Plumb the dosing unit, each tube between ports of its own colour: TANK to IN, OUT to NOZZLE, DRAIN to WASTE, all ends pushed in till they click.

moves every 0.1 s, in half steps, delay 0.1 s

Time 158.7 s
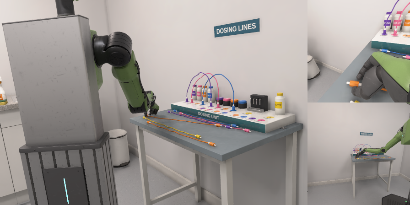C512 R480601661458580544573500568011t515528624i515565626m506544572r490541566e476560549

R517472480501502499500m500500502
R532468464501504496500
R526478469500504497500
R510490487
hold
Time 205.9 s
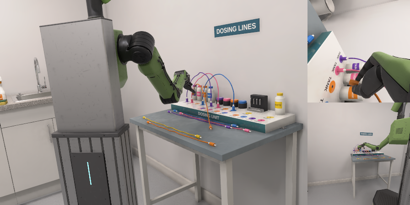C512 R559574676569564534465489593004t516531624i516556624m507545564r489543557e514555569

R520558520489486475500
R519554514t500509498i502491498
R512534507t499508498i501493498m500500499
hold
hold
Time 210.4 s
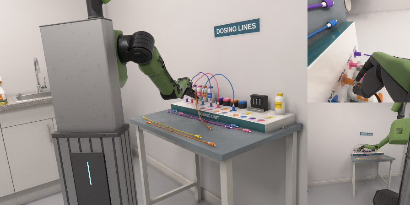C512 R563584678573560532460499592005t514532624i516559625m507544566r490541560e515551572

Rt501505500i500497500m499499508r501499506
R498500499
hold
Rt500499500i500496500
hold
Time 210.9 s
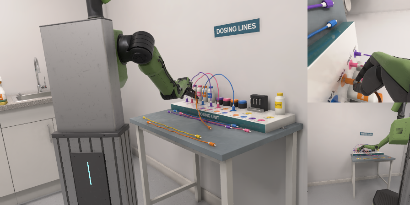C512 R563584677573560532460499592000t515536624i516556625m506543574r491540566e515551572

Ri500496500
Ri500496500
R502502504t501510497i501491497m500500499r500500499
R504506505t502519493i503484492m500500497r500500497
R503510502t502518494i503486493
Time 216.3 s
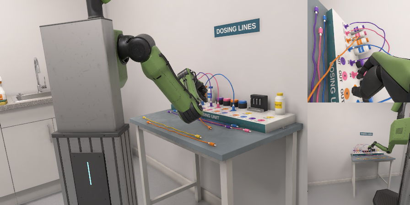C512 R568575608552586500529483594012t515528624i516566625m506544574r490540566e539564515

R540510381503556512500
R532514385503558510500
R525516387502558507500
R522520392504558505500
R521522397503556502500
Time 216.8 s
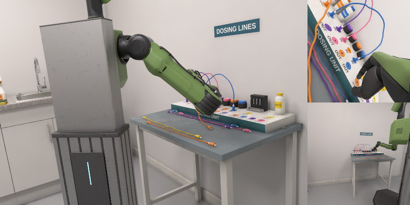C512 R576579578539590481572484568012t515528624i516566625m506544574r490540566e551551496

R520522405504552498500
R515516422502544497500
R510510445501532496500
R506504472500518497500
hold
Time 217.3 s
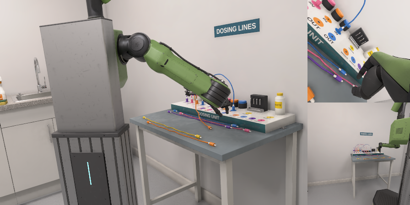C512 R579583558531591471591481537012t515528624i516566625m506544574r490540566e554544489

R501500498
hold
hold
B500500505
B501500513
B502500524
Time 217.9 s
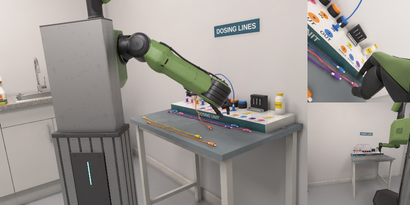C512 R578583559531590471591481537012t515528624i516566625m506544574r490540566e554544491

B503500534
R499500504 B503500544
B504500552
B505500560
B505500566
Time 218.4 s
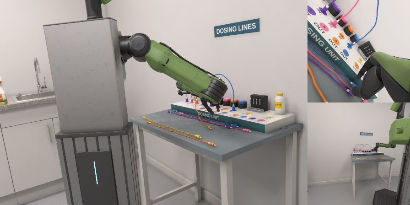C512 R568583582535590476584481551012t515528624i516566625m506544574r490540566e555545511

R499500501500498500500 B505500573
B506500578
B507500582
R498498501 B507501585
B506501586
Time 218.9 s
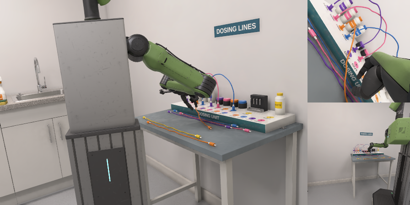C512 R543583617541590487566481573012t515528624i516566625m506544574r490540566e550544545

B506501586
B506501584
B507501582
B506501579
B506501575
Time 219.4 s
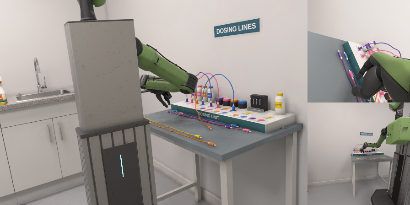C512 R505583645543590499542481589012t515528624i516566625m506544574r490540566e534544578

B505500570
B505500563
B504500555
B504500546
R502500500 B503500537
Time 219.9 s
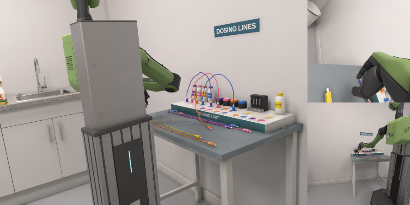C512 R474583658542590509522481596012t515528624i516566625m506544574r490540566e516544599

B502500528
R502500498 B501500518
R502500498500502500500
R502500498 B506500496
B517500483
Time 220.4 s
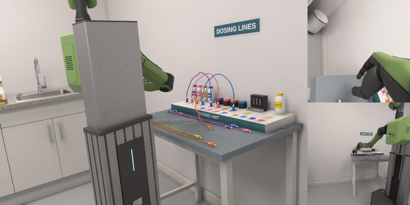C512 R466583660541590511517481597012t515528624i516566625m506544574r490540566e511544603

B531499469
B544498456
R498504504 B554498446
B562497440
B566496435
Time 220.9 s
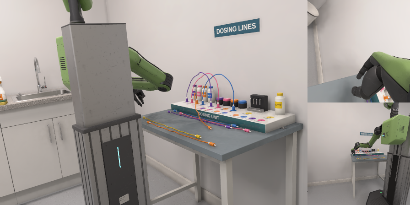C512 R473583671543590504532481593012t515528624i516566625m506544574r490540566e509544608

R502500500 B567496433
R502500500 B564496437
B560497441
B553497449
B543498459
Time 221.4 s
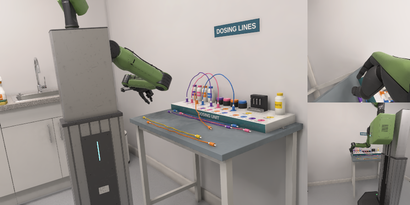C512 R486584685543590495552481583012t515528624i516566625m506544574r490540566e508544616

R499498498 B530499471
B516499485
R499496498 B505499492
B500499489
B499499476
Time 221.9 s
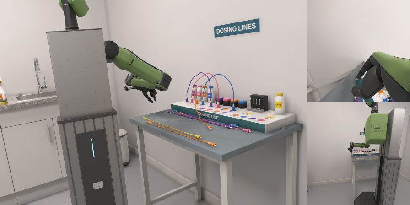C512 R491583688542590492557481580012t515528624i516566625m506544574r490540566e507544617

R501500497 B500499461
B500499450
R501500497 B500499440
B500499432
R502500499 B500500425
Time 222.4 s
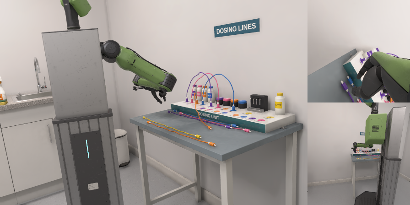C512 R511583670540590484571481568012t515528624i516566625m506544574r490540566e515544597

R502500499 B500500421
B500500419
B500500418
B500500421
B500499426
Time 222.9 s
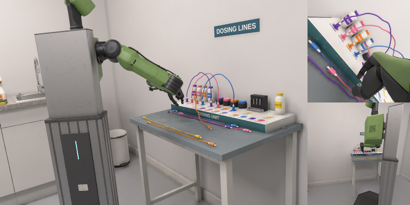C512 R536584636534590474587481545012t515528624i516566625m506544574r490540566e518544565

B500499432
B499499440
B499499450
B499499462
R499498502 B500499475
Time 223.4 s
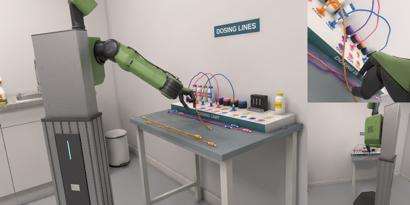C512 R546584608528590467594481527012t515528624i516566625m506544574r490540566e515544543

B500499488
R500500504
hold
hold
hold
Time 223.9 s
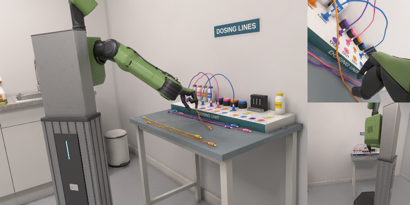C512 R547584606527590467595481525012t515528624i516566625m506544574r490540566e514544541

R512510484491502500500 B500500500
R525520464482504499500
R540530438469506498500
R551534419461510500500
R557538408459508499500
